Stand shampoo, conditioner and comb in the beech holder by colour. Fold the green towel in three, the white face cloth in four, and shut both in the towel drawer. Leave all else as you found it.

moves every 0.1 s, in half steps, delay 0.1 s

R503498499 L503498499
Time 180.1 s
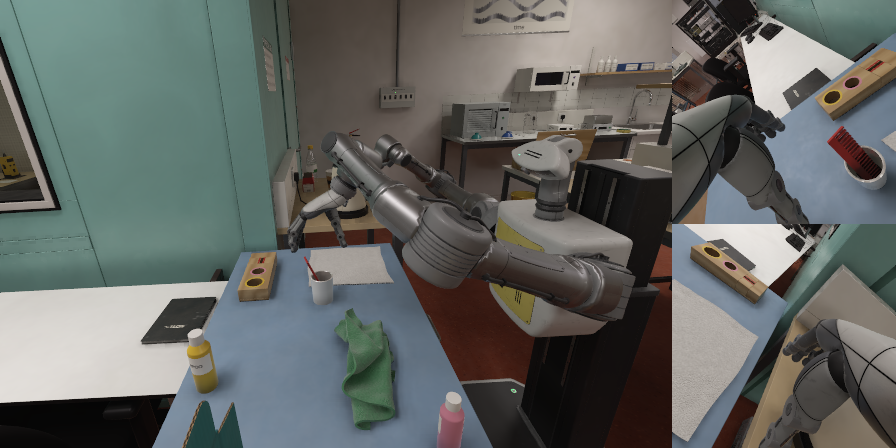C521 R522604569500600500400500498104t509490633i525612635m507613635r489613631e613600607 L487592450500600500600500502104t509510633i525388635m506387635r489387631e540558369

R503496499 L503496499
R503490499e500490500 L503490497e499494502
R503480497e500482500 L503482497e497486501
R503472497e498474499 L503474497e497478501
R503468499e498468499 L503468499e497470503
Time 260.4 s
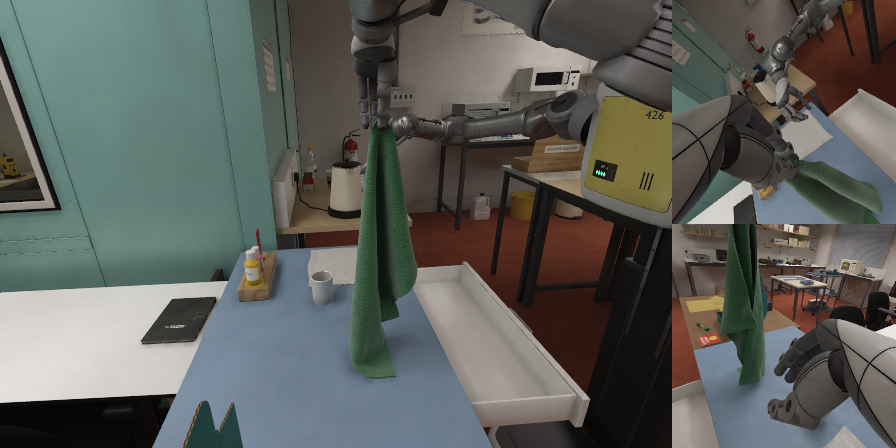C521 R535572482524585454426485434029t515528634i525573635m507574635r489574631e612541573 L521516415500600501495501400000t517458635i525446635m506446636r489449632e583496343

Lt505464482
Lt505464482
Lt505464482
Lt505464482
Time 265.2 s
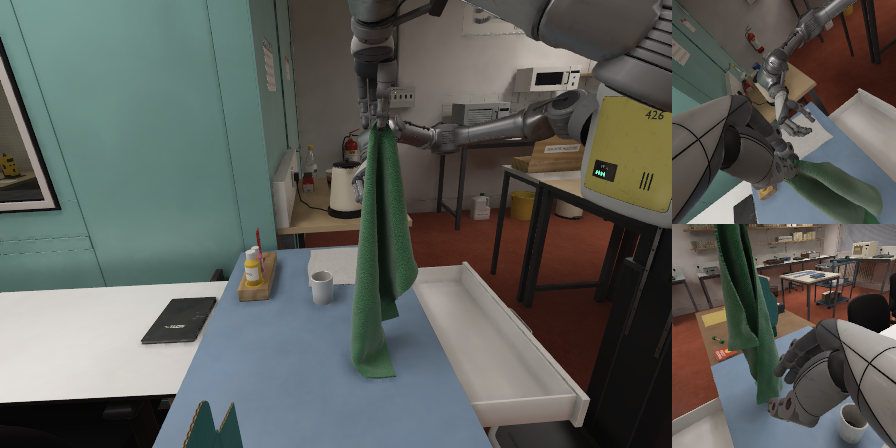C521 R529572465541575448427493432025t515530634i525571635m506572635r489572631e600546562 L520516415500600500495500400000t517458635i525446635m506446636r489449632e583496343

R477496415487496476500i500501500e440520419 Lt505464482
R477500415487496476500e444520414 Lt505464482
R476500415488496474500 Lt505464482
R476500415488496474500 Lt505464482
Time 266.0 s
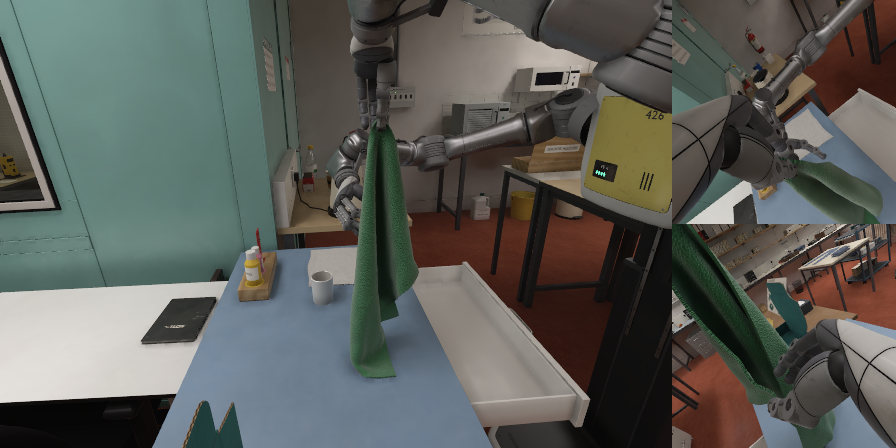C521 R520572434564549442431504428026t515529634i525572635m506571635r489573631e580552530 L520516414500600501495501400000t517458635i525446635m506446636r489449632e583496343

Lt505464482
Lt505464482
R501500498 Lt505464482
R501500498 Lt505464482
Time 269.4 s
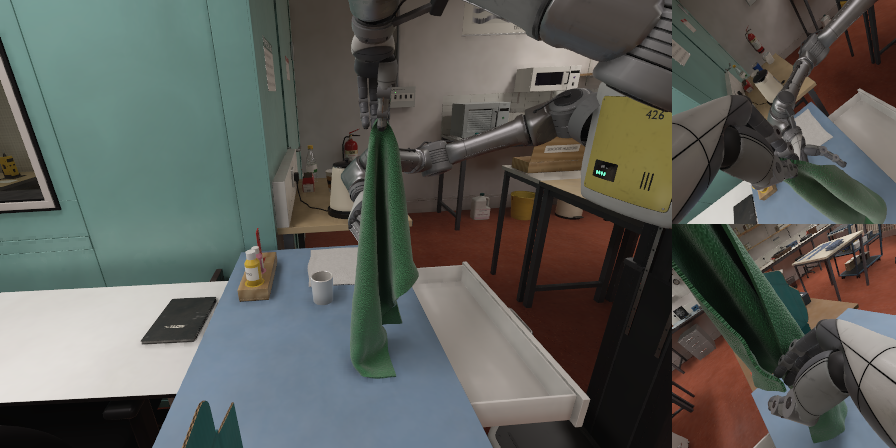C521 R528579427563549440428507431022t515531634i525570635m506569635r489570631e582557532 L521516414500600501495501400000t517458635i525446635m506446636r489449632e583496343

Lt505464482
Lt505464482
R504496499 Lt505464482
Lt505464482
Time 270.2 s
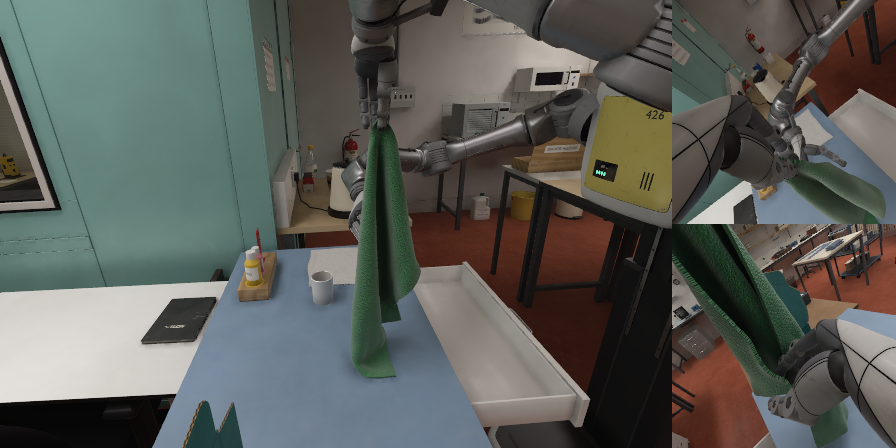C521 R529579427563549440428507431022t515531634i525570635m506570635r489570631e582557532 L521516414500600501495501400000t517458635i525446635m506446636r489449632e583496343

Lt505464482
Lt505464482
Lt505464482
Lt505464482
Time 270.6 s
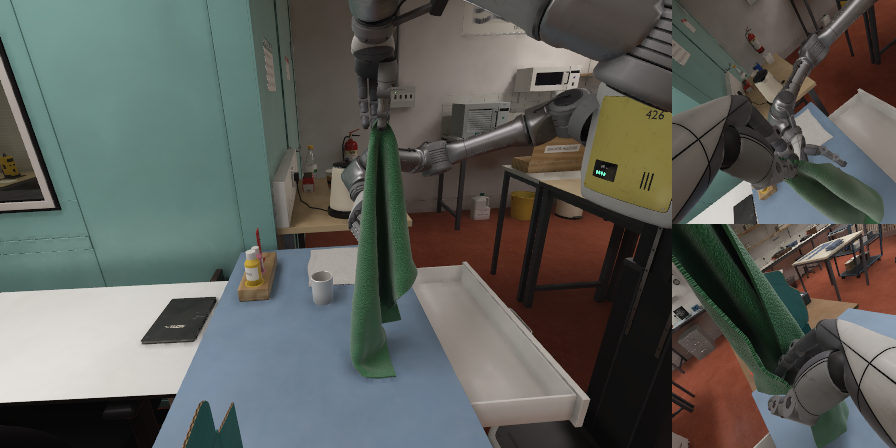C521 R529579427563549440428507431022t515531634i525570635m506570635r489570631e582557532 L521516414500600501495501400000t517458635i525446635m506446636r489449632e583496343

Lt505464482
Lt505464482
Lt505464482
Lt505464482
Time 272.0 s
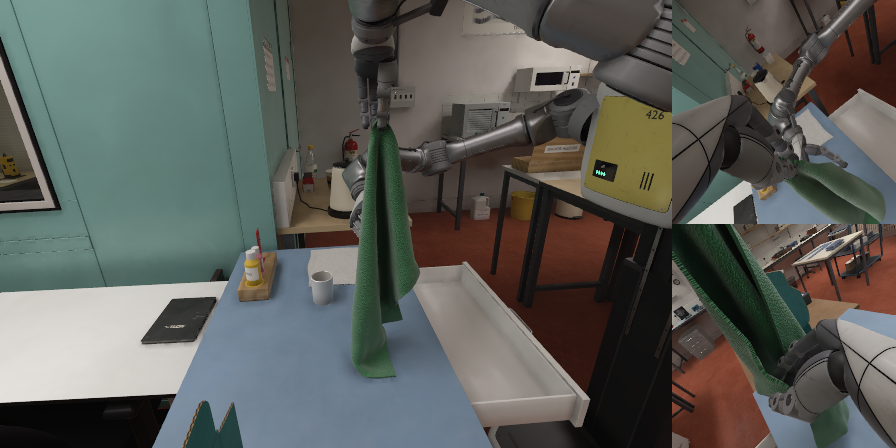C521 R529578426563549440428507431014t516536634i525567635m506566635r489566631e582557533 L521516414500600501495501400000t517458635i525446635m506446636r489449632e583496343

Rt501504500i500495500m500495500r500495500 Lt505464482
Rt501504500i500495500m500495500r500495500 Lt505464482
Rt501504500i500495500m500495500r500495500 Lt505464482
Rt501504500i500495500m500495500r500495500 Lt505464482
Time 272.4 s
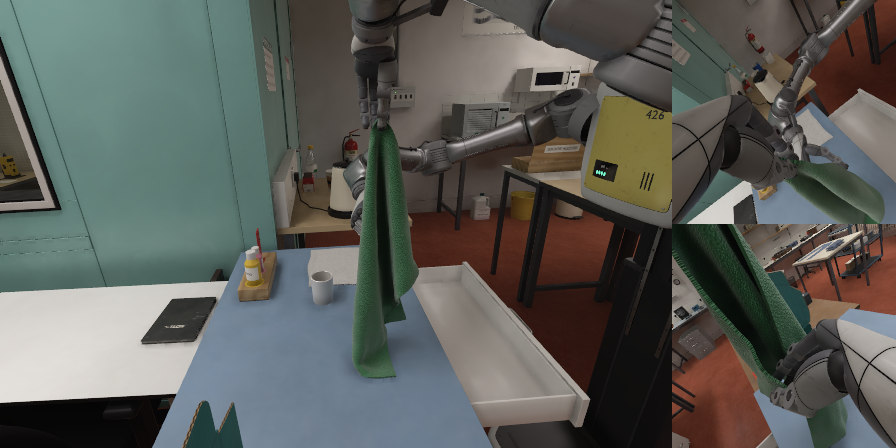C521 R530578426563549440428507431004t517541634i525561635m506560635r489560631e582557533 L521516414500600501495501400000t517458635i525446635m506446636r489449632e583496343

Rt501504500i500495500m500495500r500495500 Lt505464482
Rt501505500i500494500m500494500r500495500 Lt505464482
Rt501507499i500493499m500493499r500495500 Lt505464482
Rt501505499i499496499m500497499 Lt505464482
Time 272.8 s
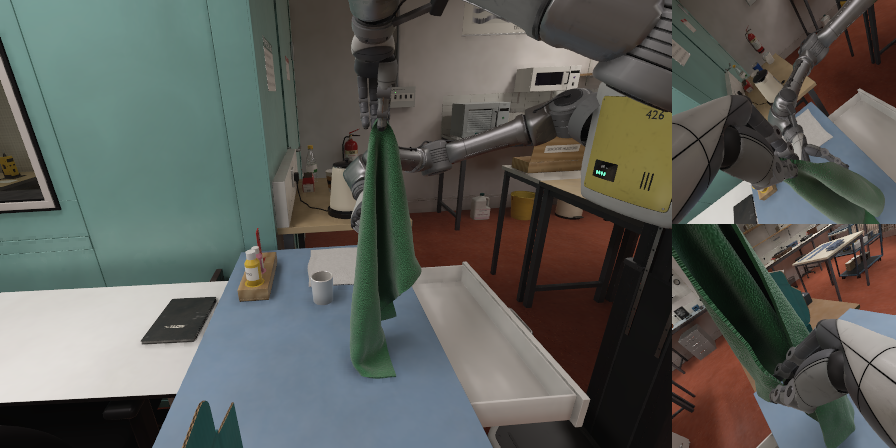C521 R530578426563549440428507431000t517541636i526557636m507556637r489554632e582557533 L521516414500600501495501400000t517458635i525446635m506446636r489449632e583496343

Rt502520493i497489496m499492496 Lt505464482
Rt504533487i495483493m499488494 Lt505464482
Rt505541480i495480490m499486492 Lt505464482
Rt505540481 Lt505464482
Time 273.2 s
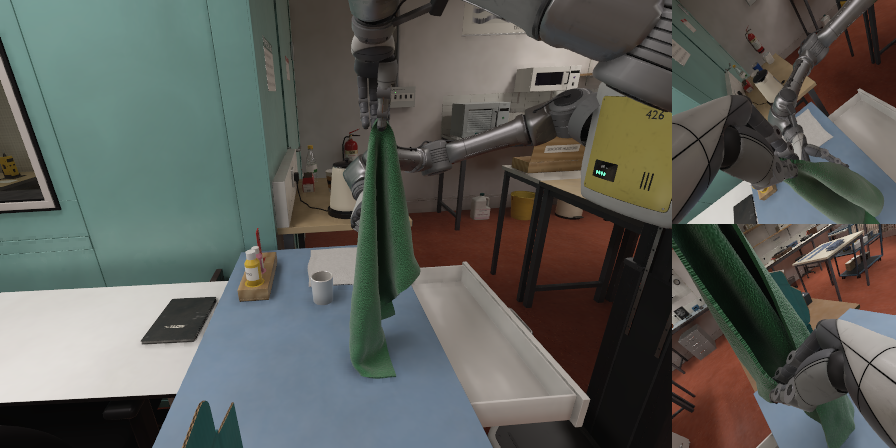C521 R530578426563549440428507431000t517542636i523554636m507555637r489551632e582557533 L521516414500600501495501400000t517458635i525446635m506446636r489449632e583496343

Rt505539481i497479490 Lt505464482
Rt505538481m496487493 Lt505464482
Rt505538481 Lt505464482
Rt505538481 Lt505464482
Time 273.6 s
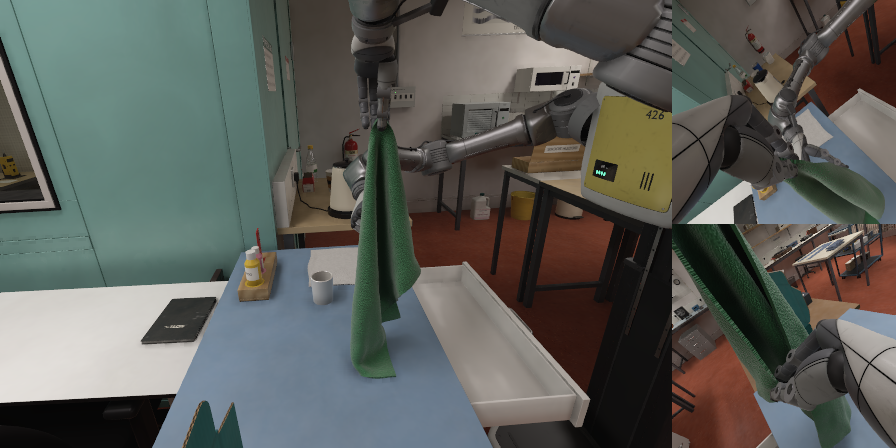C521 R530578426563549440428507431000t517543635i525555636m507555637r489551632e582557533 L521516414500600501495501400000t517458635i525446635m506446636r489449632e583496343

Rt505538481 Lt505464482
Rt505538481 Lt505464482
Rt505538481 Lt505464482
Rt505538481 Lt505464482
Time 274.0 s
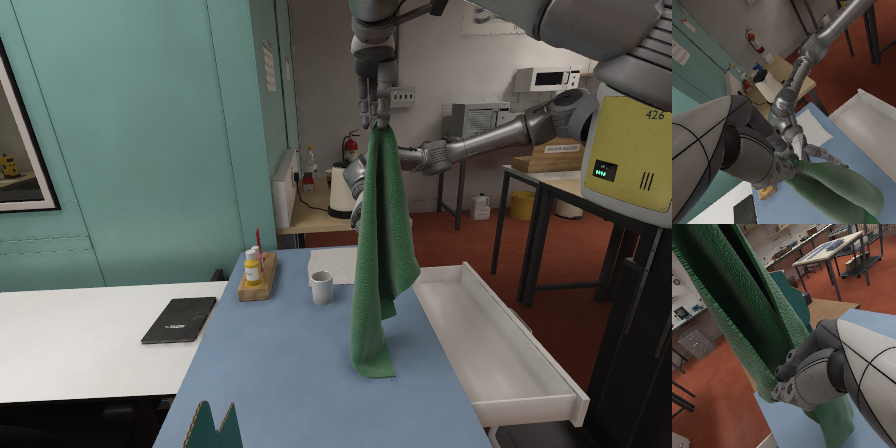C521 R530578426563549440428507431000t517543635i525555636m506553636r489551632e582557533 L521516414500600501495501400000t517458635i525446635m506446636r489449632e583496343

Rt505538481 Lt505464482
Rt505538481 Lt505464482
Rt505538481 Lt505464482
Rt505538481 Lt505464482
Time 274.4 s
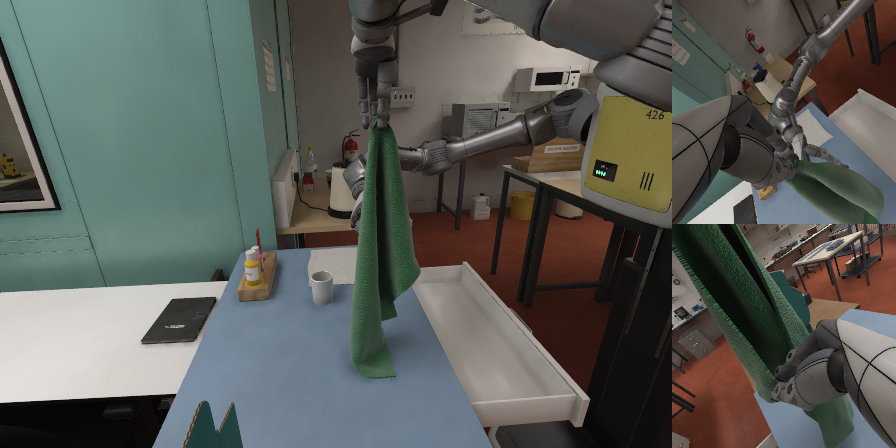C521 R530578426563549440428507431000t517543635i525555636m506553636r489551632e582557533 L521516414500600501495501400000t517458635i525446635m506446636r489449632e583496343

Rt505538481 Lt505464482
Rt505538481 Lt505464482
Rt505538481 Lt505464482
R502492505503504503500t505538481e496486505 L504496495500494500500t505464482
R504478518512510509500t505538481 L507494488501480503500t505464482
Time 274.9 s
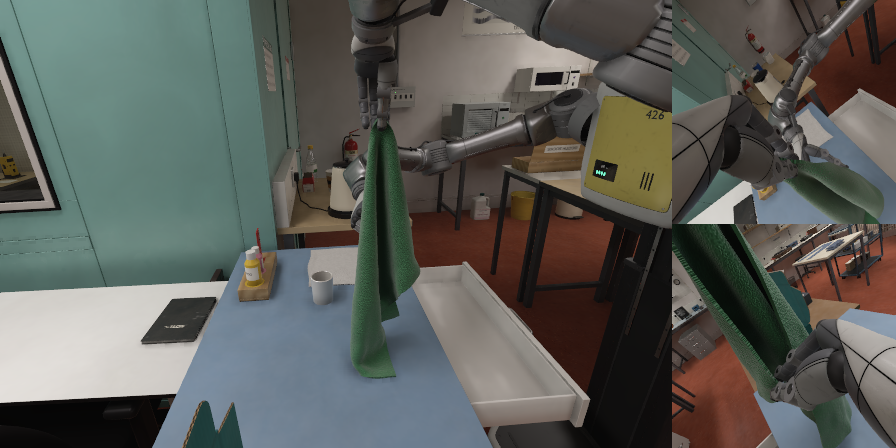C521 R530578426563549440428507431000t517543635i525555636m506553636r489551632e582557533 L521516414500600501495501400000t517458635i525446635m506446636r489449632e583496343

R506466530516514514500t505538481 L509490482504468506500t505464482
R507462532518516515500t505538481 L512490479506466506500t505464482
R506460532520516516500t505538481 L513490477505466504500t505464482
R503460533519516518500t505538481 L510492478505464504500t505464482e528492457
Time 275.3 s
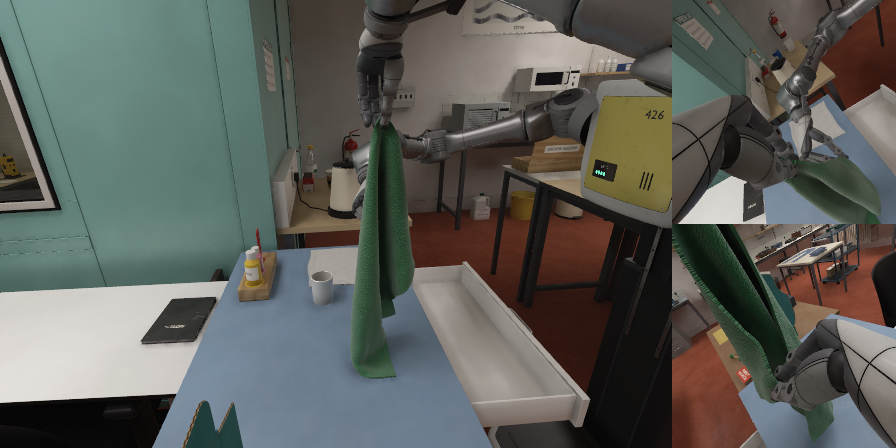C521 R530574431554559440422508437000t517543635i525555636m506553636r489551632e584547542 L521515412498600502512502401000t517458635i525446635m506446636r489449632e588496333

R504462536520518516500t505538481 L507494479505464504500t505464482
R505458534520518516500t505538481 L509494480504464506500t505464482
R504454529517516517500t505538481 L509496480504464506500t505464482
R505456527518516515500t505538481 L511500481504464506500t505464482
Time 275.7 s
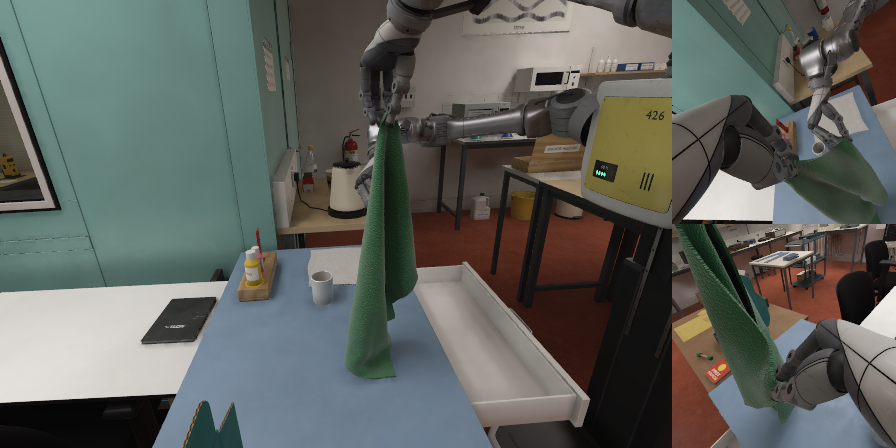C521 R530566439538574444414507450000t517543635i525555636m505553636r489551632e587536551 L522514407494600504538506408000t517458635i525446636m506446636r489449632e595493323

R502456529518516515500t505538481 L511502481505466504500t505464482
R502454529518514515500t505538481e505458510 L511504481505466504500t505464482
R503452527519514513500t505538481e502454507 L511506483504464506500t505464482e511496487
R503452527519516513500t505538481 L511508483504464506500t505464482e520498480
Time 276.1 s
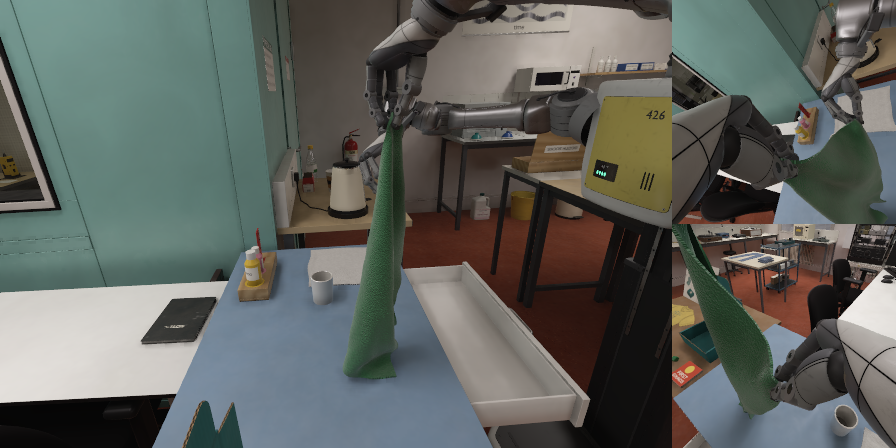C521 R529555446520586452407501463000t517543635i525555636m505553636r489551632e590527555 L524514402489599505564511424000t517458635i525446636m506446637r489449632e601492316

R501450526518516515500t505538481 L512510483504464506500t505464482e519498483
R503448522520514516500t505538481 L513506488504466506500t505464482
R503450520520516516500t505538481 L510506489505466504500t505464483
R503450520520516516500t505538481 L510508491505464504500t505464483
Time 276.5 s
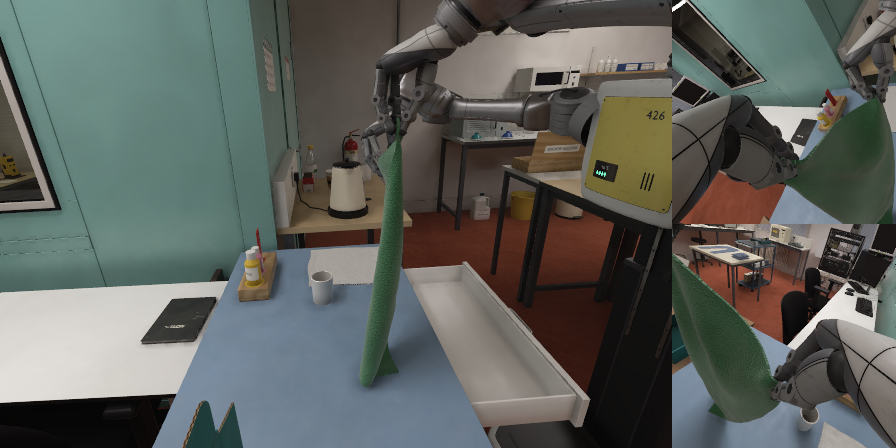C521 R529545453505593464403495474000t517544635i525555636m505553636r489551632e590518557 L526516399483598504581517444000t517458635i525446636m506446637r489449632e605492312

R502450518520516516500t505538481 L512508491502464505500t505464483
R503450516520516516500t505538481 L511508493502464505500t505464482
R503448514520516516500t505538481 L510508495505464504500t505464482
R503450514520516516500t505538481 L511508498505466504500t505464482
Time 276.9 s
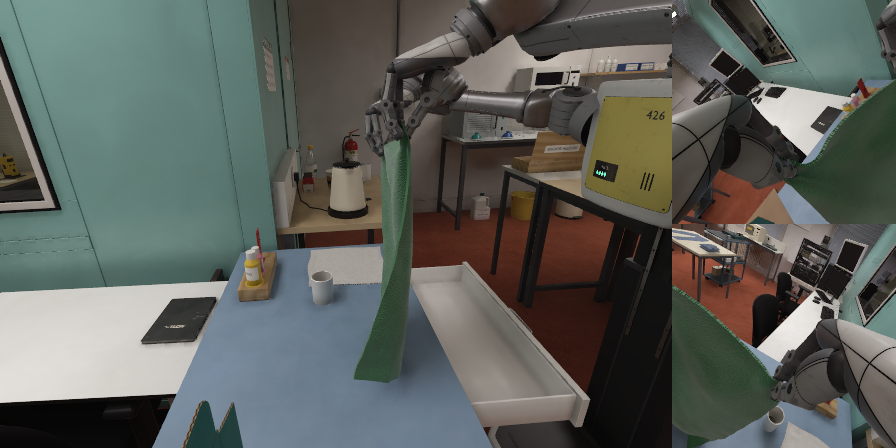C521 R528534457490597478402487486000t517544635i525556636m505553636r489551632e590510555 L527518397479598503593521469000t517458635i525446636m506446637r489449632e606492311

R502450513521516514500t505537481 L511508498504466506500t505464482
R502450513521516514500t505537482 L510508497502464505500t505464482e482496519
R503458510517514512500t505537482 L509506499503470503500t505464482
R502478505508508507500t505537482 L506500500501484503500t505464483
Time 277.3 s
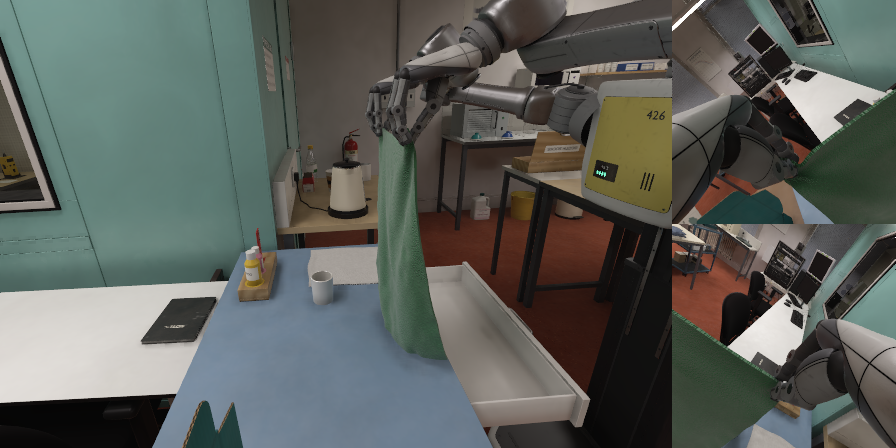C521 R527525461479597492403478494000t517544635i525556636m505553636r489551632e587502550 L529520396475597501597525493000t517458635i525446636m506446637r489449632e603492313

Rt505537482 Lt505464483
R504500501502500501500t505537482 L503498499498500499500t505464482
R504498501t505537482 Lt505464482
Rt505537482 Lt505464482
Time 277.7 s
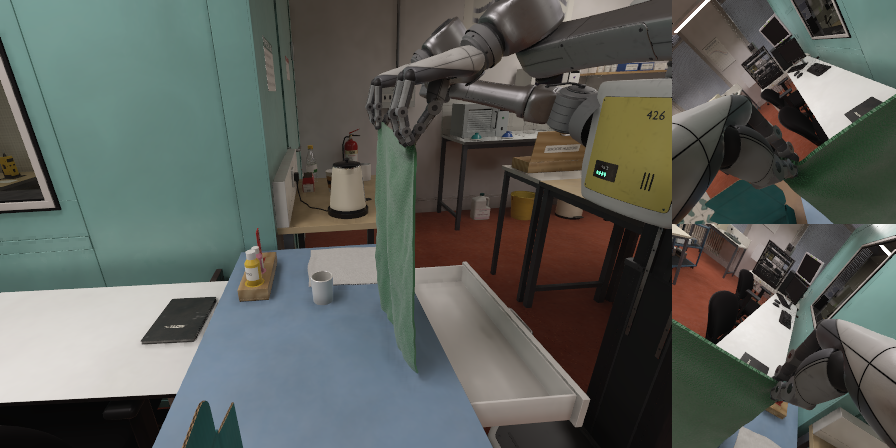C521 R527521462474597499403474498000t517544635i525556636m505553636r489551632e587500548 L529521396474596499596526503000t517457635i525446636m506446637r489449632e602492315

Rt505537482 Lt505464482
Rt505537482 Lt505464482
Rt505537482 Lt505464482
Rt505537482 Lt505464482
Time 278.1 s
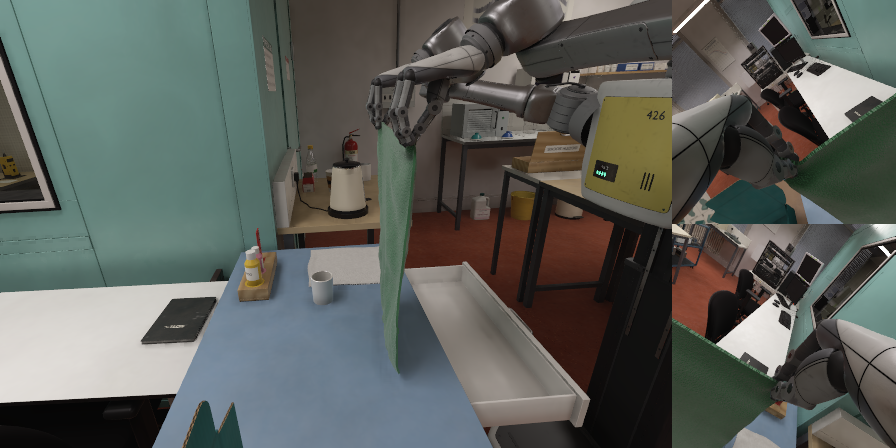C521 R527521462474597500403474497000t517544635i525556636m505553636r489551632e587500548 L529521396474597499597526503000t517457635i525446636m506446637r489449632e602492315

Rt505537482 Lt505464482
Rt505537482 Lt505464482
Rt505537482 Lt505464482
Rt505537482 Lt505464482
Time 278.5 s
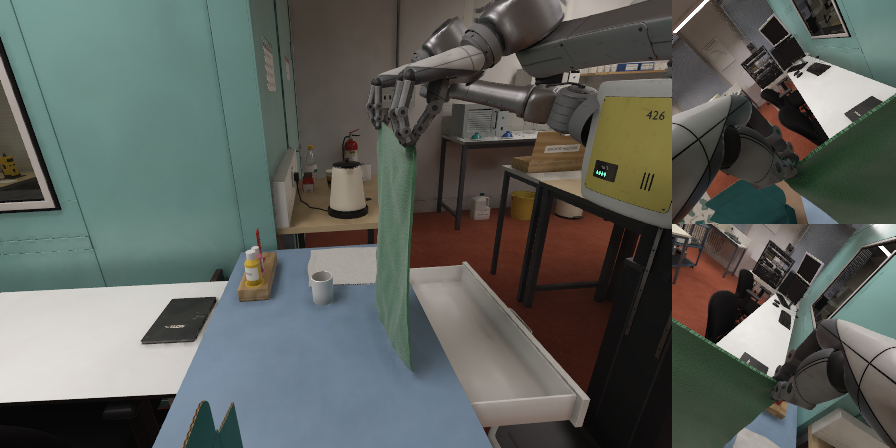C521 R527521462474597500403474497000t517544635i525556636m505553636r489551632e587500548 L529521396474597499597526503000t517457635i525446636m506446637r489449632e602492315

Rt505537482 Lt505464482
Rt505537482 Lt505464482
Rt505537482 Lt505464482
Rt505537482 Lt505464482
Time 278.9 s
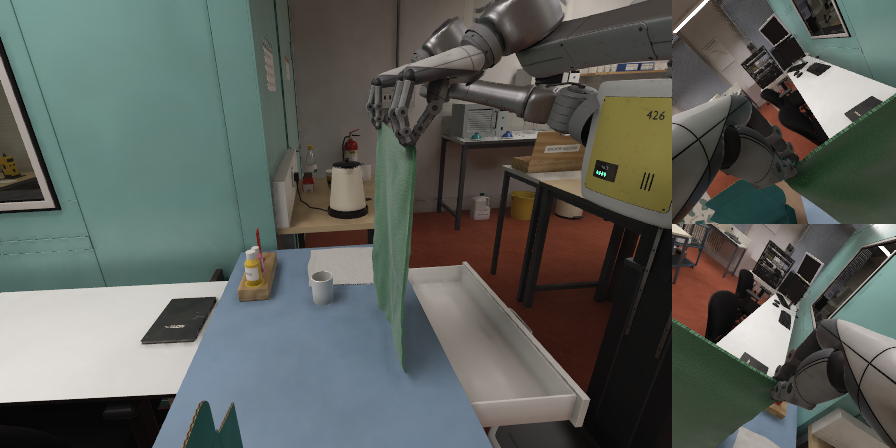C521 R527521462474597500403474497000t517544635i525556636m505553636r489551632e587500548 L529521396474597499597526503000t517457635i525446636m506446637r489449632e602492315

Rt505537482 Lt505464482
Rt505537482 Lt505464482
Rt505537482 Lt505464482
Rt505537482 Lt505464482
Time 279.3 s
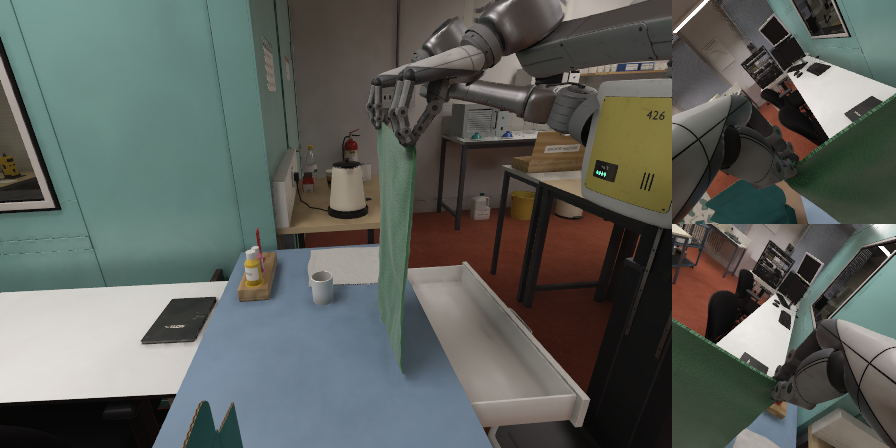C521 R527521462474597500403474497000t517544635i525556636m505553636r489551632e587500548 L529521396474597499597526503000t517457635i525446636m506446637r489449632e602492315

Rt505537482 Lt505464482
Rt505537482 Lt505464482
Rt505537482 Lt505464482
Rt505537482 Lt505464482
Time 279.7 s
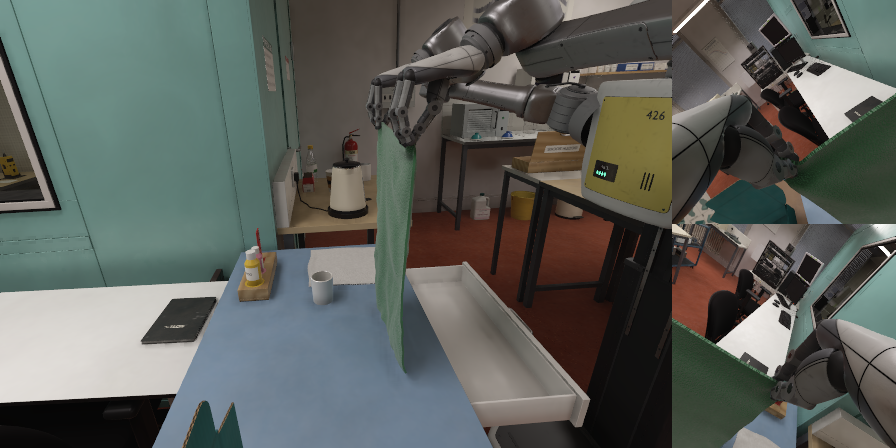C521 R527521462474597500403474497000t517544635i525556636m505553636r489551632e587500548 L529521396474597499597526503000t517457635i525446636m506446637r489449632e602492315

Rt505537482 Lt505464482
Rt505537482 Lt505464482
Rt505537482 Lt505464482
Rt505537482 Lt505464482
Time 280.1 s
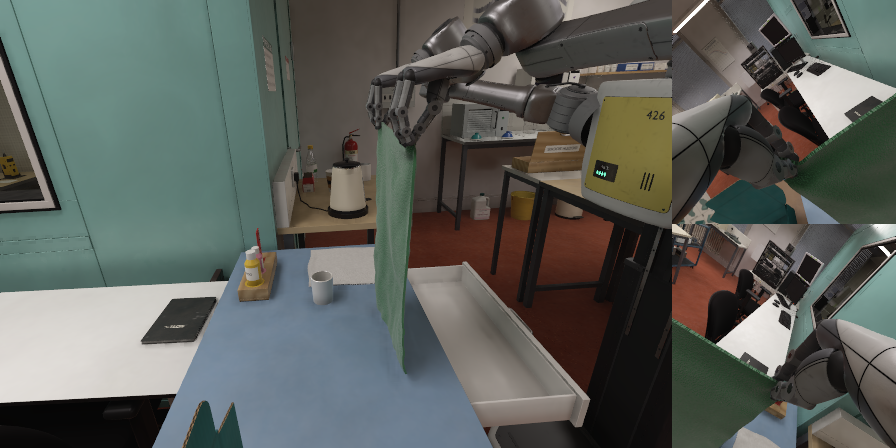C521 R527521462474597500403474497000t517544635i525556636m505553636r489551632e587500548 L529521396474597499597526503000t517457635i525446636m506446637r489449632e602492315

Rt505537482 Lt505464482
Rt505537482 Lt505464482
Rt505537482 Lt505464482
Rt505537482 Lt505464482
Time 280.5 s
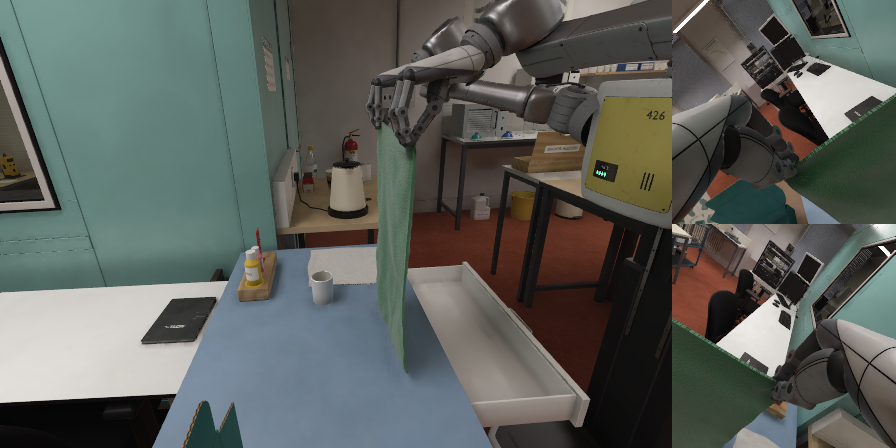C521 R527521462474597500403474497000t517544635i525556636m505553636r489551632e587500548 L529521396474597499597526503000t517457635i525446636m506446637r489449632e602492315

Rt505537482 Lt505464482
Rt505537482 Lt505464482
Rt505537482 Lt505464482
Rt505537482 Lt505464482
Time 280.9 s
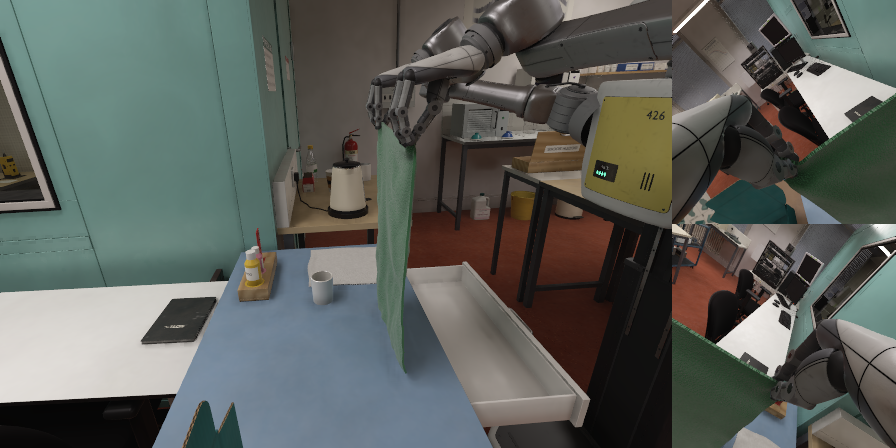C521 R527521462474597500403474497000t517544635i525556636m505553636r489551632e587500548 L529521396474597499597526503000t517457635i525446636m506446637r489449632e602492315

Rt505537482 Lt505464482
Rt505537482 Lt505464482
Rt505537482 Lt505464482
Rt505537482 Lt505464482
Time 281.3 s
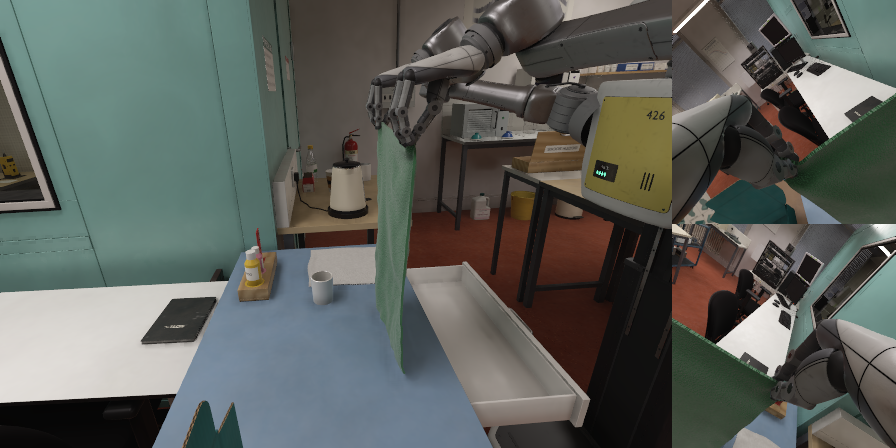C521 R527521462474597500403474497000t517544635i525556636m505553636r489551632e587500548 L529521396474597499597526503000t517457635i525446636m506446637r489449632e602492315

Rt505537482 Lt505464482
Rt505537482 Lt505464482
Rt505537482 Lt505464482
Rt505537482 Lt505464482 B497500500
Rt505537482 Lt505464482 B487501499
Rt505537482 Lt505464482 B473503497
R515492501t505537482 Lt505464482 B460504496
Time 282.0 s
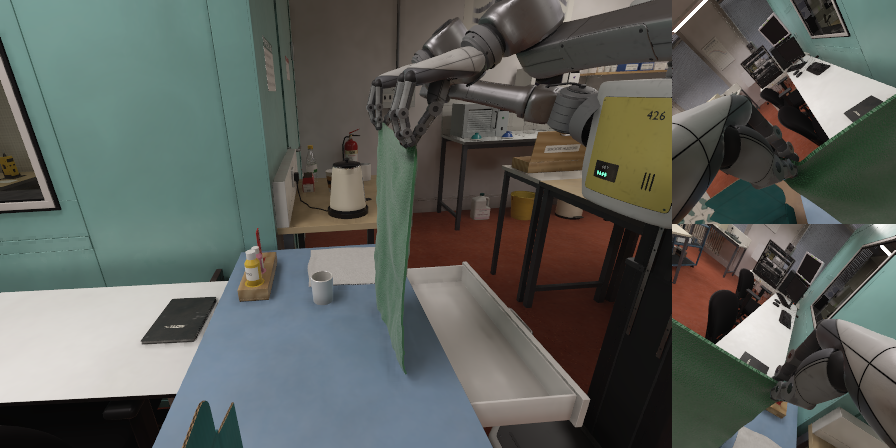C521 R528521462474597500403474497000t517544635i525556636m505553636r489551632e589500548 L529521396474597499597526503000t517457635i525446636m506446637r489449632e604491315

Rt505537482 Lt505464482 B450505495
Rt505537482 Lt505464482 B445506495
Rt505537482 Lt505464482 B444506495
Rt505537482 Lt505464482 B449505495
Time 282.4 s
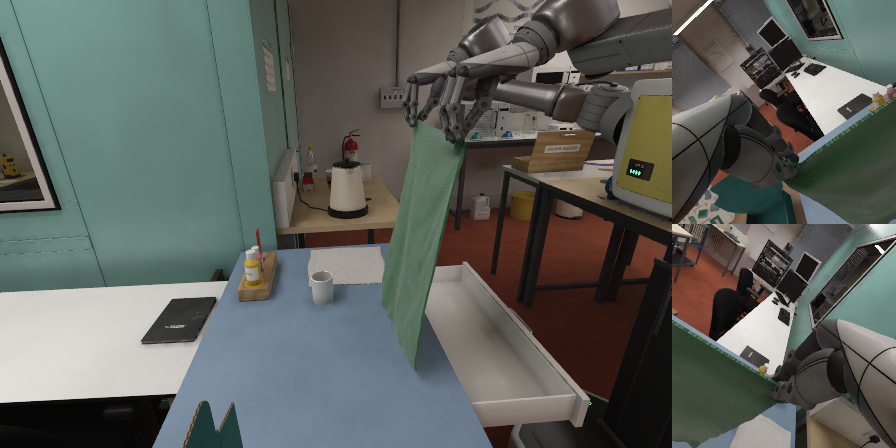C521 R552520464474596500404474499000t517544635i525556636m505553636r489551632e612499549 L553520398474596499596526501000t517457635i525446636m506446637r489449632e624491315

Rt505537482 Lt505464482 B459504495
Rt505537482 Lt505464482 B471503497
Rt505537482 Lt505464482 B485502499
Rt505537482 Lt505464482
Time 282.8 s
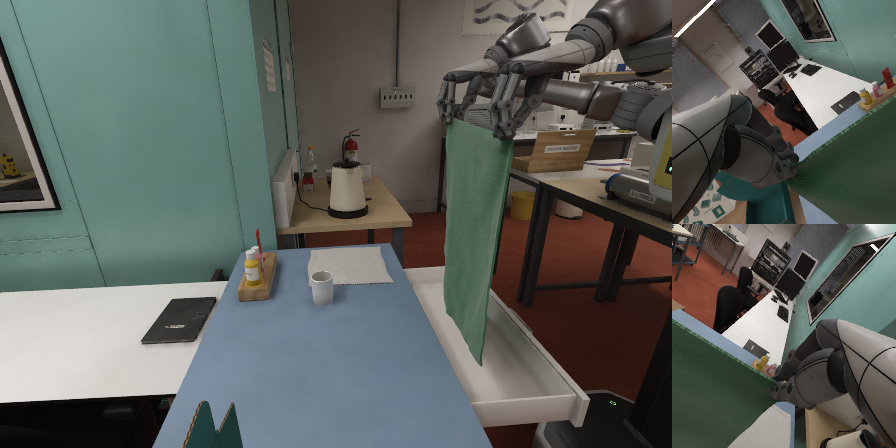C521 R571520465474596500404474500000t517544635i525556636m505553636r489551632e631500549 L571520399474596500596526500000t517457635i525446636m506446637r489449632e640492315

Rt505537482 Lt505464482
Rt505537482 Lt505464482
Rt505537482 Lt505464482
Rt505537482 Lt505464482
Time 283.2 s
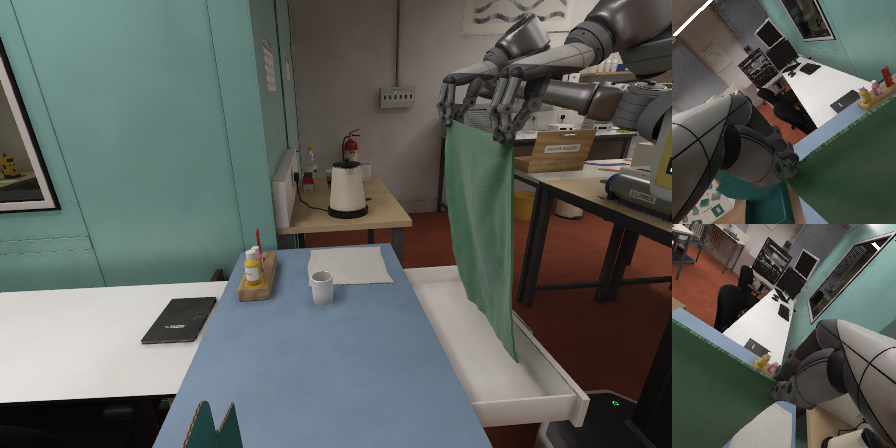C521 R569522464474597500403474500000t517544635i525556636m505553636r489551632e633500549 L570522398474597500597526500000t517457635i525446636m506446637r489449632e641492315

Rt505537482 Lt505464482
Rt505537482 Lt505464482
Rt505537482 Lt505464482
Rt505537482 Lt505464482
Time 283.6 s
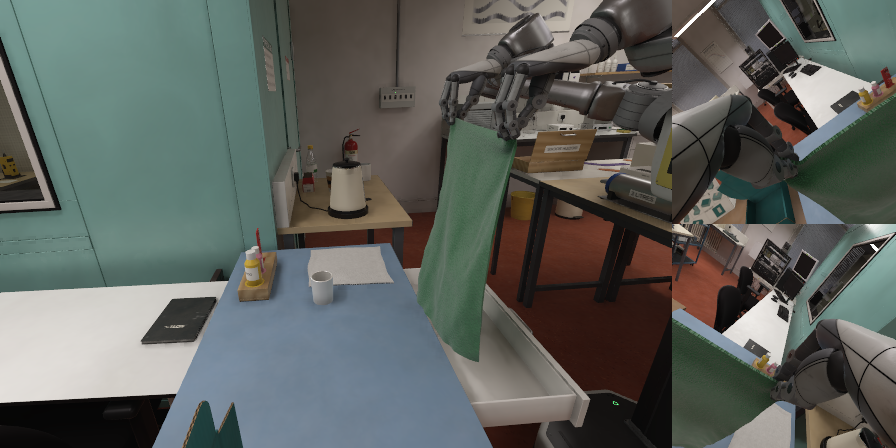C521 R571521465474596500404474500000t517544635i525556636m505553636r489551632e633500549 L571520398474597500597526500000t517457635i525446636m506446637r489449632e642491315

Rt505537482 Lt505464482
Rt505537482 L506496500t505464482
Rt505537482 Lt505464482
Rt505537482 Lt505464482
